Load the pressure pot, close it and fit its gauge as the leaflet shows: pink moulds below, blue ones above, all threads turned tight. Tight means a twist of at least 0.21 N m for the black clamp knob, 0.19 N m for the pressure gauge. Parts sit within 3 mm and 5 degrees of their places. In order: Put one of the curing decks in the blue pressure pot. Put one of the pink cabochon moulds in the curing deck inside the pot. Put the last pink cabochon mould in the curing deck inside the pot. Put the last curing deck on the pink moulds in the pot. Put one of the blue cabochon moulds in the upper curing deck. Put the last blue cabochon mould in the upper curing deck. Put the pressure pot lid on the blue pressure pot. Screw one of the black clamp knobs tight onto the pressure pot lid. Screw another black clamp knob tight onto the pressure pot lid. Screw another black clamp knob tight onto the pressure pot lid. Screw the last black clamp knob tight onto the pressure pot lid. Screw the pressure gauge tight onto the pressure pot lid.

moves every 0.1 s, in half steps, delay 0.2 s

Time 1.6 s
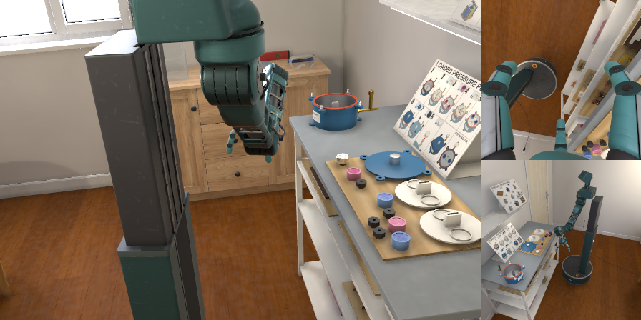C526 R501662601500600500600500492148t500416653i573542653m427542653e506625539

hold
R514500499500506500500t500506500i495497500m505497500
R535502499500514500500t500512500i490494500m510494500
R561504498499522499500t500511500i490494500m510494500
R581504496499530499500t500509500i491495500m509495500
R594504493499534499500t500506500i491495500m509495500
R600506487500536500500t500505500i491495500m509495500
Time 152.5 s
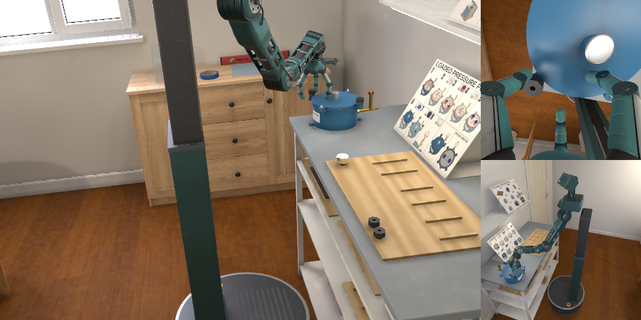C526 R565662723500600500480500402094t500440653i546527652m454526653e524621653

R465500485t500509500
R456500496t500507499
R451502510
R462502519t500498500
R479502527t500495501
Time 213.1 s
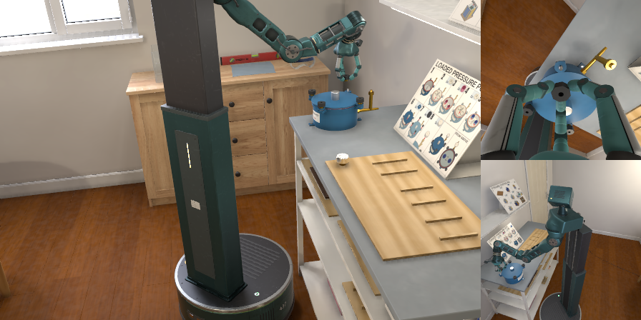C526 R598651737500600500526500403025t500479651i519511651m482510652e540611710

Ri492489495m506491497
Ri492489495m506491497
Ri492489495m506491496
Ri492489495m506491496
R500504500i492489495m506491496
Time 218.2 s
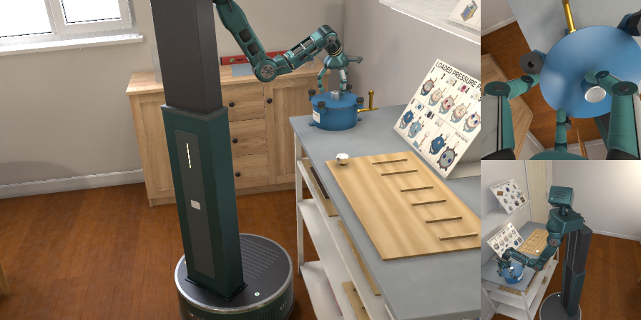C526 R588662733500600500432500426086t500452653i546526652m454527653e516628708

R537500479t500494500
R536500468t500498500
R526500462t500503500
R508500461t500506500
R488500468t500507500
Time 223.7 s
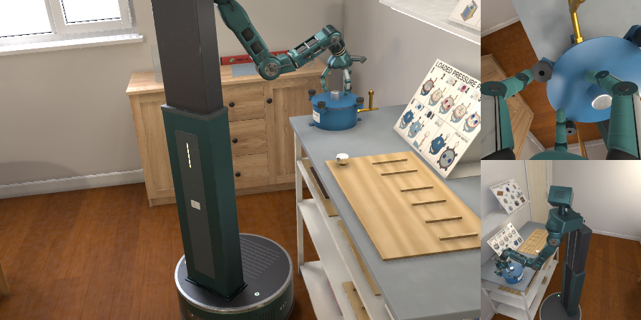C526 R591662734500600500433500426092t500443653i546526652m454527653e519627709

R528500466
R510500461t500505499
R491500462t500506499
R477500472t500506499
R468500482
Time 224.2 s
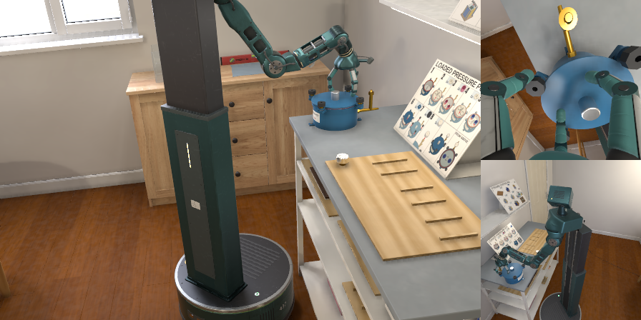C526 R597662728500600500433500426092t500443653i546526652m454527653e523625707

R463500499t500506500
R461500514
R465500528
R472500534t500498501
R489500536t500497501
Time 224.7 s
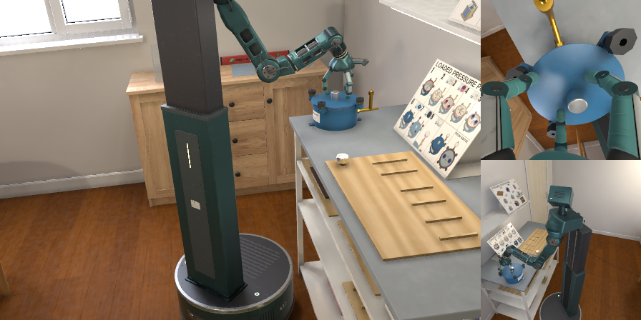C526 R590662725500600500432500427086t500451652i546526652m454527653e517628705

R506502535t500496501
R520500529t500497500
R533500523
R544502523t500497499
R554504524
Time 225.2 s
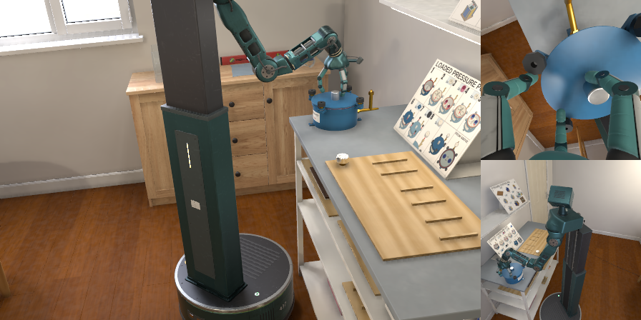C526 R588662733500600500433500426088t500449653i546526652m454527653e516628708

R552504522t500498500
R542504519t500500501
R522502511t500501500
Rt500501500
hold
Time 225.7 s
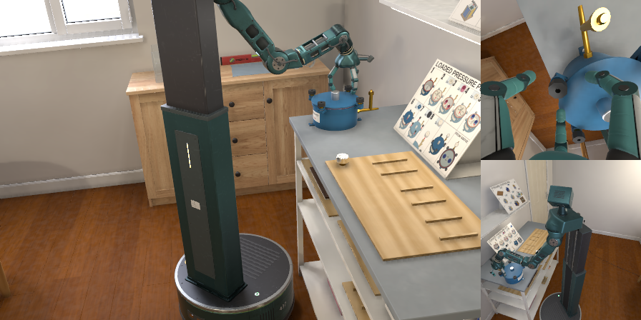C526 R600663739499600500433499426090t500446653i546526652m454527653e526622712

hold
R500500500500464500500t500503500i498499500m502499500
R501500501500426500500t500508500i493496500m507496500
R503500500500408500500t500512500i490494500m510494500
R501500499500408500500t500512500i490494500m510494500
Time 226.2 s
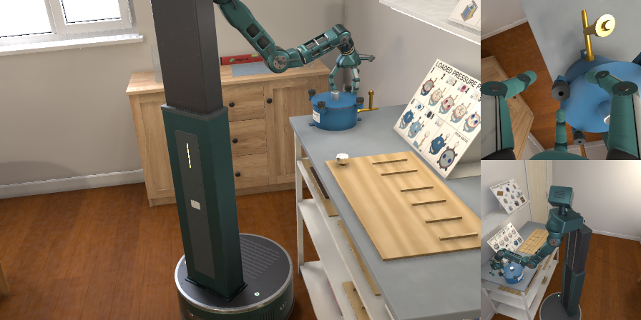C526 R601664739499600500439499421089t500447652i546526652m454526653e528621712

R501498499501408501500t500512500i490494500m511494500
R500498500501408501500t500512500i490494500m511494500
R500498500500408500500t500512500i490494500m511494500
R500500500500414500500t500512500i490494500m511494500
R501500501501444501500t500512500i489494500m511493500
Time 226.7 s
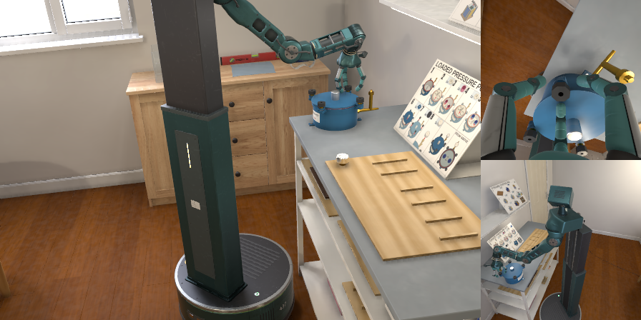C526 R601663739500600500517500401055t500465653i531518653m469518653e540611711

R500500503t500505500i489494500m510494500
Rt500505500i495497500m506497500
R500498500499508499500t500504498i496498498m505497497
R500500500499546499500t500511495i488493493m514492492
R500500500499588499500t500514494i484490491m518490490
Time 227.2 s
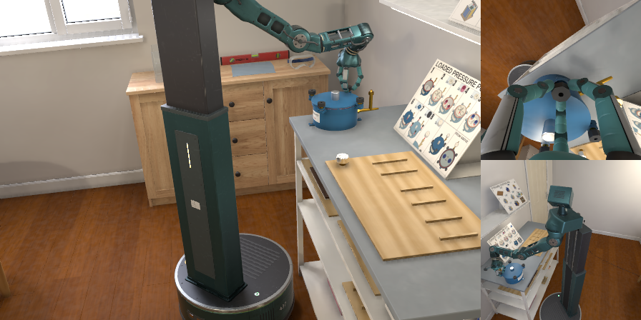C526 R601663739499600500555500417028t500478653i520511654m481511654e546603713

R500498500501612499500t500514494i484491491m518490490
R500498500501616499500
R500498500501616499500
R500498500500616500500t500515493i483490491m519488489
R500498500500618500500t500517492i481489489m521487487
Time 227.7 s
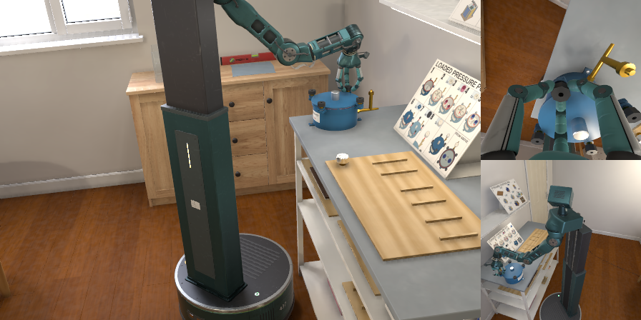C526 R601664739500600499486499401025t500480652i518511652m482511653e535616711

R500498497499610499500t500518491i477486486m522487487
R500498497500572497500m521487487
Rt500516492
R497498495500510500500
hold
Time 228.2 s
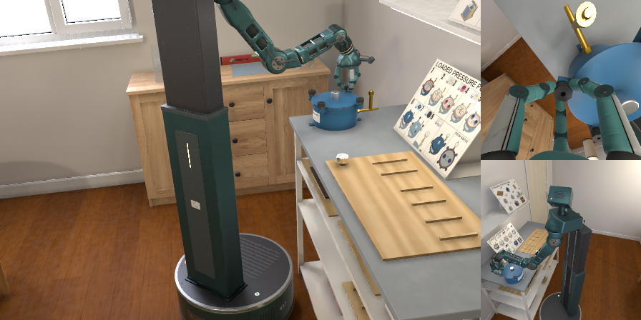C526 R602664740500600500414500449024t500482652i520512652m483510652e524623714

R497498495499504501500
R499498499500500500500
hold
hold
hold
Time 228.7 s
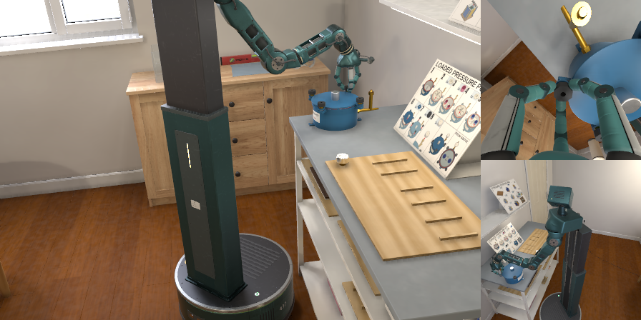C526 R602664740501600500413501450024t500482652i520512652m483510652e524623714

R500500500500500500500m522489488
Rm522489488
Rm522489488
Rm522489488
Rt500515492i477486486m521490488
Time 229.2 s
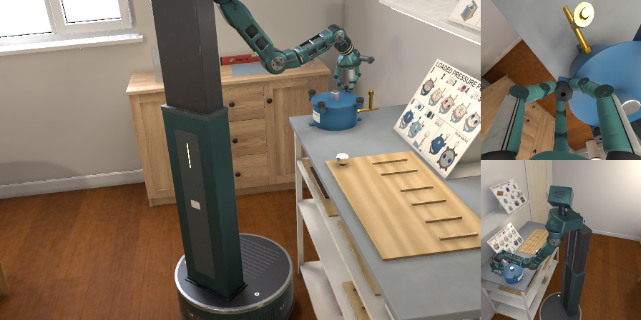C526 R602664740501600501414501448024t500482652i520512652m483510652e524623713

Rt500507497i488493495m511495496
Rt500499500i500500501m501500500
Ri501500500m499500500
Rt500498500i501501500m499501500
Ri501501499m499501499
Rt500497499i502501499m498501499
Rt500491500i507504499m493504499
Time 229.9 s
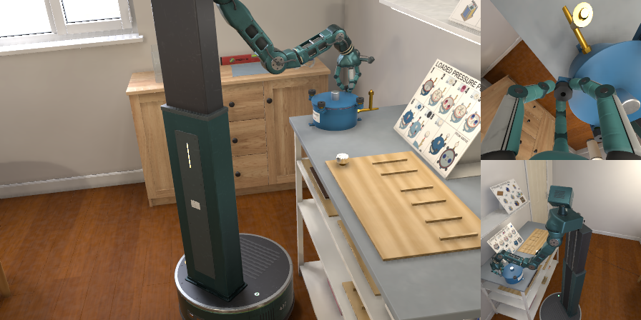C526 R602663740501600501414501449029t500480652i522513653m481511653e524623714

Ri506503500m493504500
Ri503502501
Ri499500500
Rt500499500
hold
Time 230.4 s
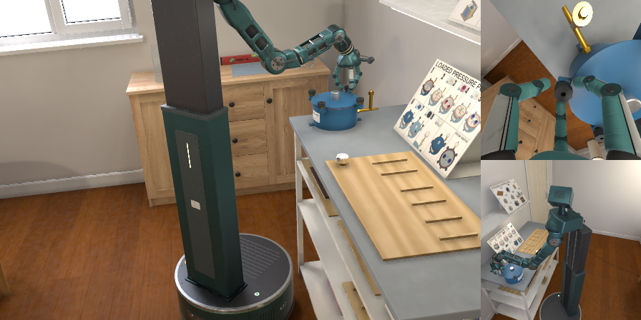C526 R602664740501600501414501450044t500471652i528516653m474515652e524623714

hold
R497480497499506501500t500496500i503502500m497502500
R497460492497506503500t500494500i505503500m495503500
R494444479
R490442460
R484458430
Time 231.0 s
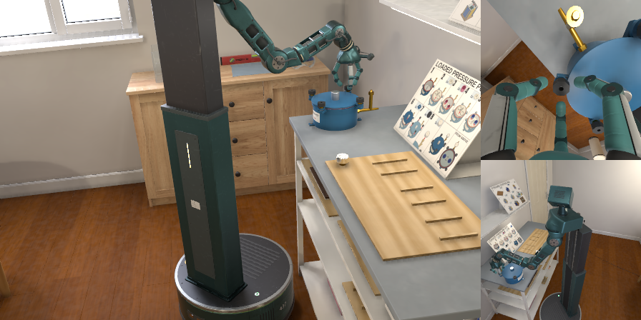C526 R601658739500600500412500452052t500466652i530517652m470517652e525622714

R477480405
R475500392
R476512391500498500500
R475518392
R475518392499498501500
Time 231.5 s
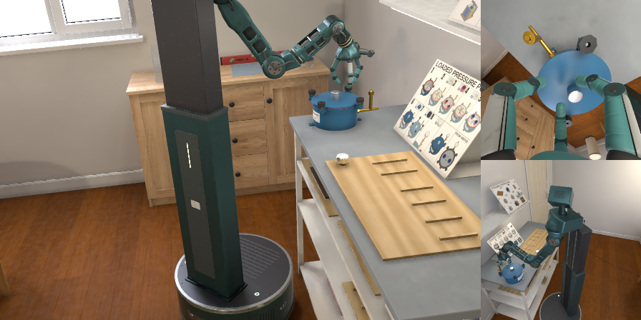C526 R596652718500600500412500452056t500464652i532518652m469518652e523625706

R475518392499498501500
R474520394
R475520392500498500500
R475520392
R476518394500498500500
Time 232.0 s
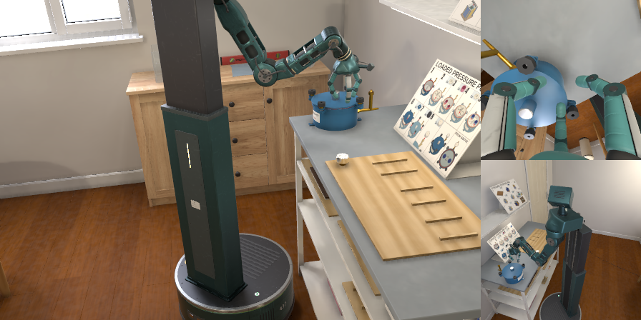C526 R589657690500600500413500450056t500464652i532518652m469518652e516628694

R475518395499498501500
R476518394499498501500
R475520392499498501500
R475518392500498500500
R475518392499498499500
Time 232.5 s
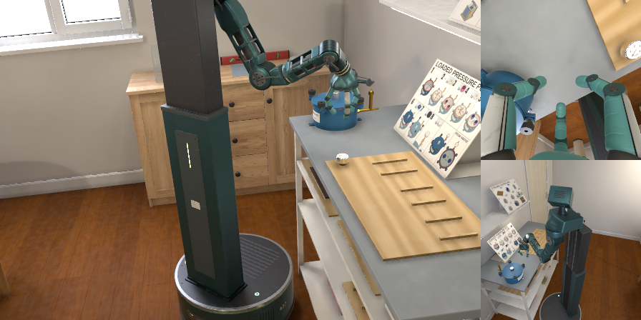C526 R582662662500600500414500449056t500464652i532518652m469518652e513628684

R475520392499498499500
R475520395
R477520405
R481522416499498501500
R486522437
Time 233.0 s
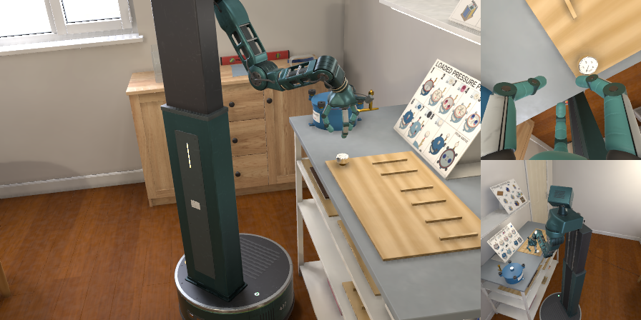C526 R575667635500600500415500447056t500464652i532518652m469518652e513624671

R490522457
R494514479
hold
hold
hold
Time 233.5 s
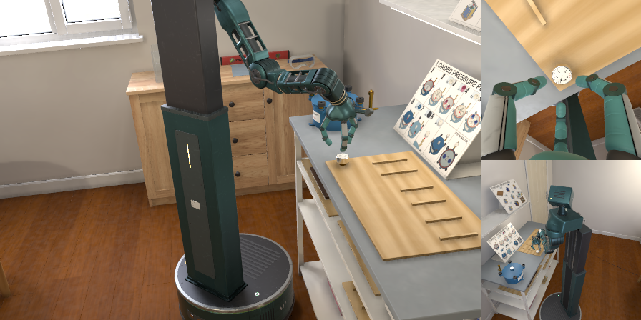C526 R572672622500600500416500446056t500464652i532518652m469518652e514619662

R505518497
R509536492
R509546492
R507546495
R503540500
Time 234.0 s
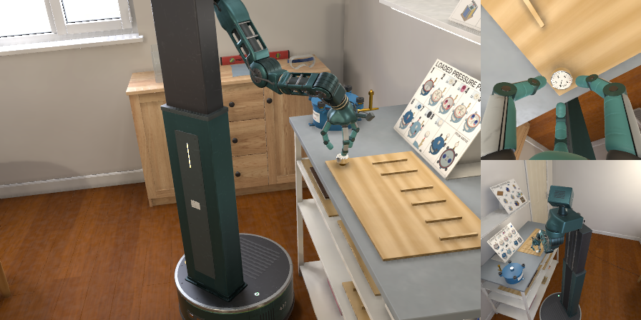C526 R573676621499600500416499447056t500464652i532518652m469518652e514618662

R500530500
R499516501
hold
R500500500
hold
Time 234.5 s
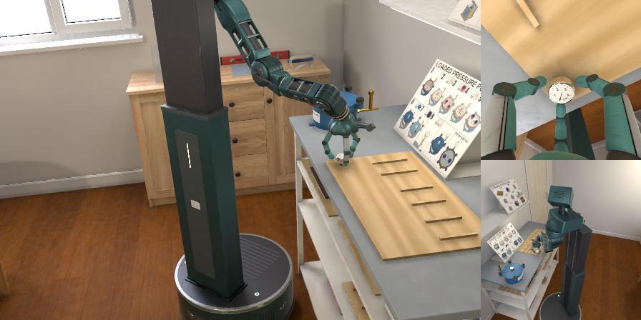C526 R574684621499600500415499447056t500464652i532518652m469518652e516617661

Rt500502500i498499500m502499500
Rt500508500i493496500m507496500
Rt500511500i490494500m510494500
Rt500511500i490494500m510494500
Rt500502499i497498499m503498499
Rt500506497i491495495m508496496
R500498500t500509495i486492493m512493494
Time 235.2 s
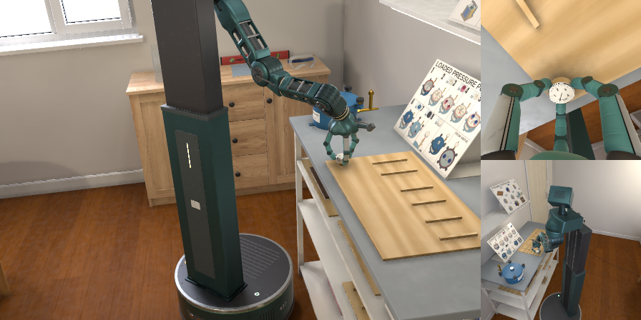C526 R574684621500600500415500447040t500473653i525515653m476514653e516617661

R500480503i487493494m511494495
R503460508t500511496i486492494m512493494
R513446528500494500500t500512496i484491493m514492494
R522442551500488500500t500513495i482490492m516491493
R531444573500482500500
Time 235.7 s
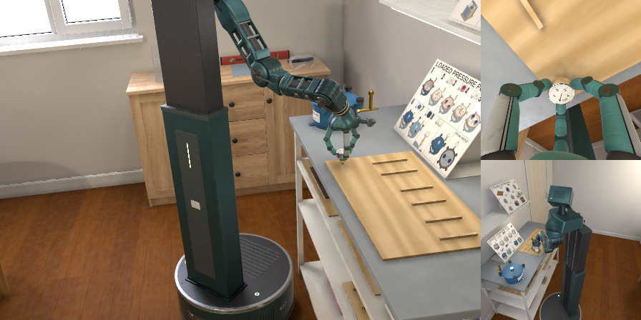C526 R574679622500600500416500446038t500473651i524514652m477513651e515618661

R539450588500478500500
R544460598500474500500
R544466601501472499500
R544468601503470500500
R546470599501470501500
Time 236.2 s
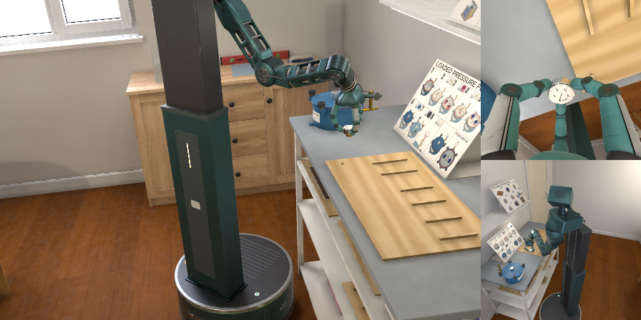C526 R584666643500600499427499431038t500473652i524514652m477513651e519620670

R547468601500468500500
R546470602500466500500
R546470602501466499500
R544470601501468501500
R544468601501468501500
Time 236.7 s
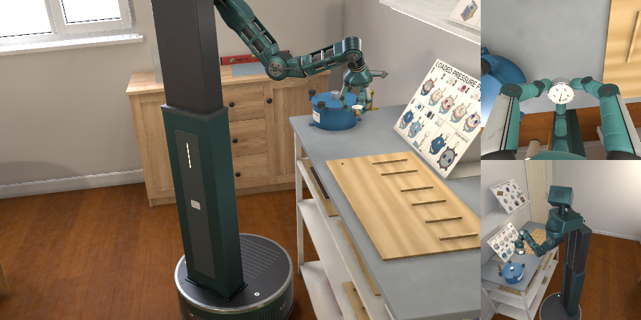C526 R596658669500600499450499413038t500473652i524514652m477513651e528618679

R544468601500466500500
R546470599501468499500
R546470599501470499500
R544472601501472499500
R544474601500476500500
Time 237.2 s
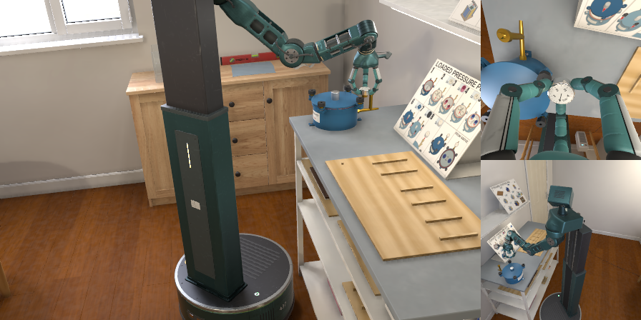C526 R609651695500600499477499403038t500473652i524514652m477513651e540610689

R541484592500480500500i483489492
R536494583501484499500i483489492
R525514559501488499500i483489492
R516524536501492499500i483489492
R507518514i483489492
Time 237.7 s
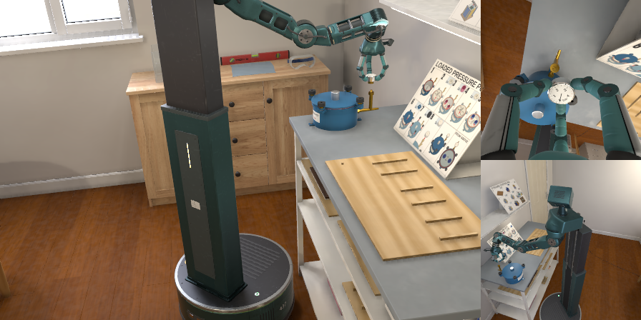C526 R620647719500600500496500400038t500473652i524514652m477513651e552596700

R502506504i483489492
Ri483488492
Ri483488492m515490493
Ri483488492m515490493
Ri484488492m515490493
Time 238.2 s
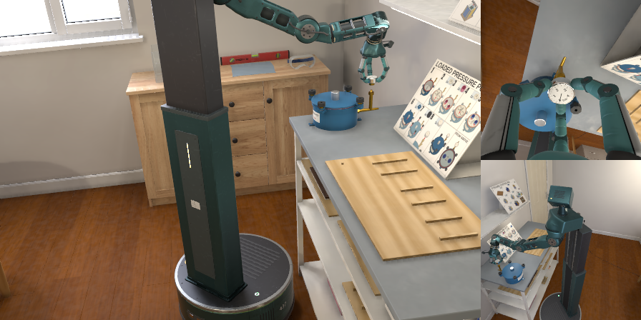C526 R621650722501600500499500400038t500473652i524514652m477513651e554593703

R501498499i484488492m515490493
Ri484488492m515490493
Ri484488492m515490493
Ri484488492m515490493
Ri484488492m515490493
R500500500i484488492m515490493
R500508500i484488492m515490493
R499520501i484488492m515490493
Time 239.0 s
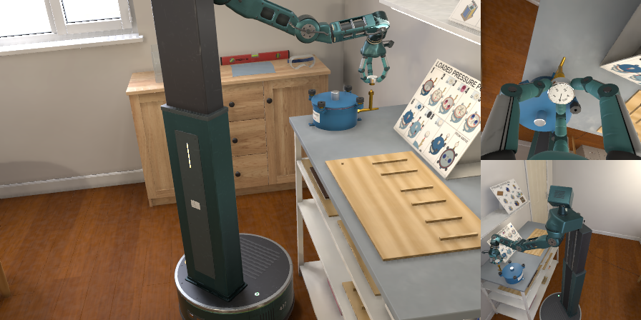C526 R621650722501600500498500400038t500473652i524514652m477513651e554592703

R497524503i484488492m515490493
R499518501500498500500i484488492m515490493
R500512500i484488492m515490493
R500508500500500500500i484488492m515490493
R500510500i484488492m515490493
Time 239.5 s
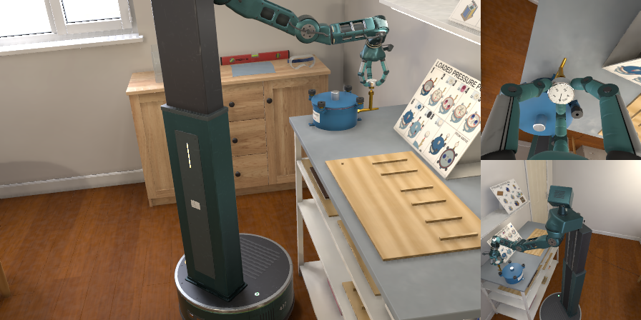C526 R621654722500600500499500400038t500473652i524514652m477513651e555592703

R500512500i484488492m515490493
R500512500500520500500i484488492m515490493
R500506500500554500500i484488492m515490493
R500502500500582500500i484488492m515490493
R500504500500602500500i484488492m515490493
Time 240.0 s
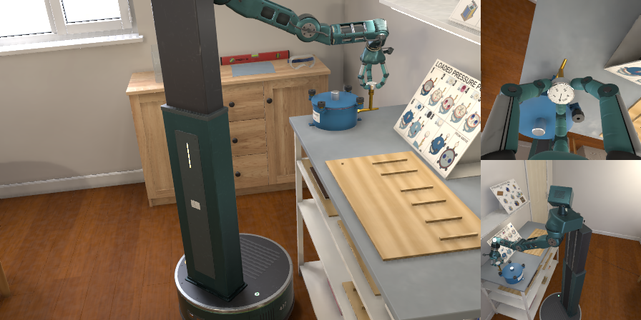C526 R621657722500600500494500400037t500473652i524514652m477513651e554593703

R499504499500612500500i484487492m515490493
R499502499499614499500i485487492m515490493
R499502499499608499500i485487492m515490493
R500502500500570500500t500514495i485487492m515490493
R499502499500528500500i485487492m515490493
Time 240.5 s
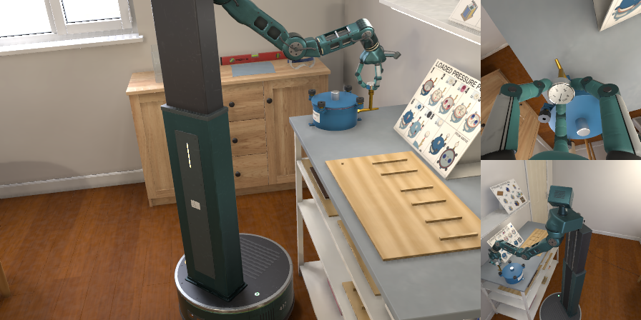C526 R621657722500600500420500440037t500473652i524514652m477513651e542609706

Ri485487492m515490493
Ri485487492m515490493
Rt500510496i488490495m511492495
Rt500503499i496497499m504497499
R497502497t500499500i501500500m499500500
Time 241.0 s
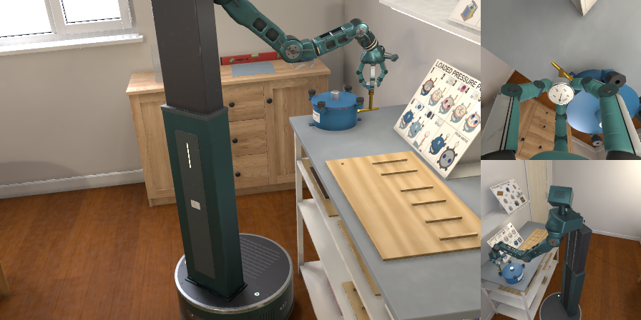C526 R621657722500600500405500468038t500473652i524514652m477513651e540611708

R493502496t500499500m499501500
R488502495t500499500i502501500m498501500
R483502493500498500500t500499500i502501500m498501500
R477500490500494500500t500497499i505503500m495503500
R474500487499492501500t500491499i510506500m490506500
R472500486500492503500t500488499i514508501m486508501
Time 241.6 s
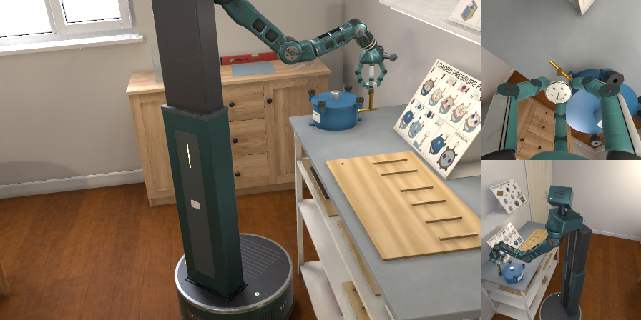C526 R620657722501600500406501467045t500466653i526515652m475514652e538613708

R474500487500492503500t500485498i516509500m483510500
R475500486499492501500t500489498i512507500m487507500
R487500475t500494499
R495500463t500500501
R490498460t500505501
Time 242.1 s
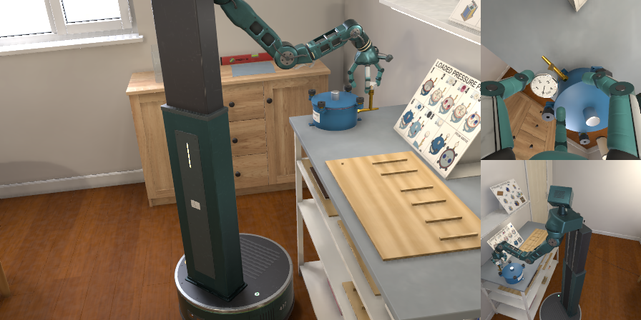C526 R614656719500600500408500461089t500441651i543525652m457525652e534617706

R477500466t500508501
R465500480t500511500
R457500494t500513500
R459500517501498501500t500513500
R464500538t500510500
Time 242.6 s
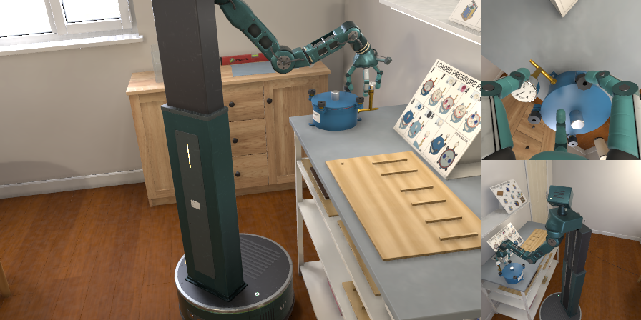C526 R610656710501600499408500461096t500437651i546527652m454527652e531620702

R476500551t500504501
R490500550
R510500543t500496501
R525500532t500494501
R535500518t500492501
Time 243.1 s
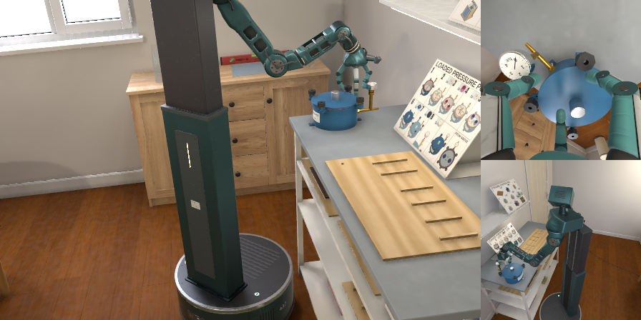C526 R603656718500600500408500461085t500454652i546527652m454527652e525623705

R541500505t500490501
R543500485t500489500
R542500462t500489500
R532500446t500494500
R515500441t500502500
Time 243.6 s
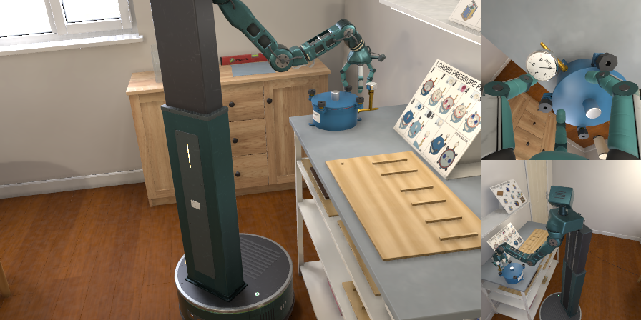C526 R609657723500600500409500458089t500447653i546527652m454527652e531619707

R491498452t500506500
R473498468t500508500
R464498487t500508500
R460500500t500510500
R462502519t500510500
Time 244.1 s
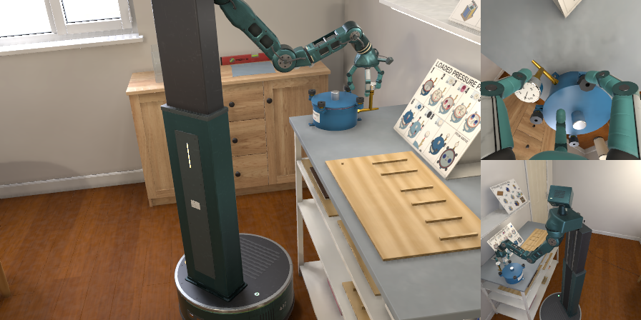C526 R612656711501600500408501460095t500439652i546527652m454527652e532619703

R465502536
R475502550
R489500552
R508500545t500495501
R526502531t500494501
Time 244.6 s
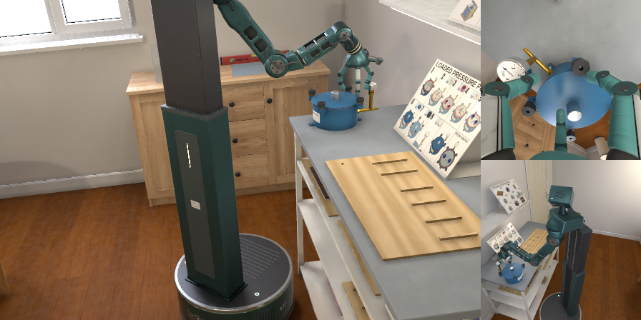C526 R603657715501600500408500461085t500454652i546527652m454527652e526623704

R536500516t500492501
R541500505t500490500
R543500485t500489500
R540500464t500490500
R529500446
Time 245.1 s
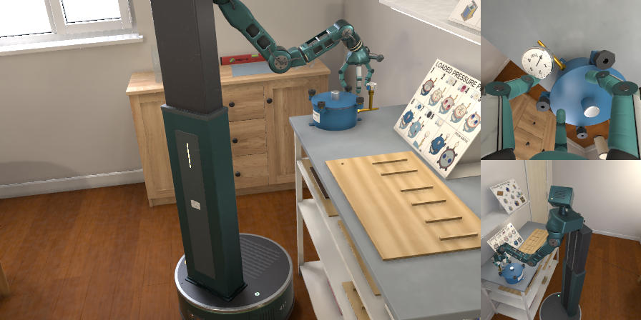C526 R607657723500600500409500459087t500451653i546527652m454527652e530620708

R512500444t500502500
R491498452t500506500
R475498468t500508500
R464500487t500509500
R459502498t500511500
